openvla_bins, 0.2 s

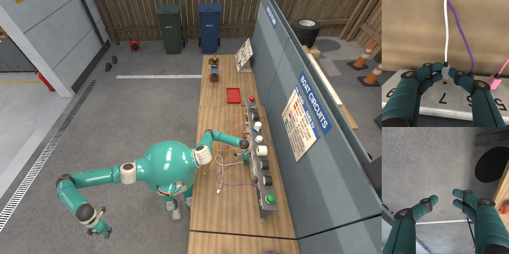R -462 560 929, 2 78 63, 99 9 -14, 28, tips 0 -23 145, 12 22 147, -12 22 147. L 447 283 1440, 26 67 69, 11 -73 67, 9, tips 0 14 145, 12 -13 146, -12 -12 146. Base. Camera 2197, -7 -62 -78

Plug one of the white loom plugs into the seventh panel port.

128 128 128 128 128 128 56 128 128 128 128 128 128 128 128 128 134 128 126 128 128 128 0 128 128 128 128 128 128 128 128 128 128 128 128
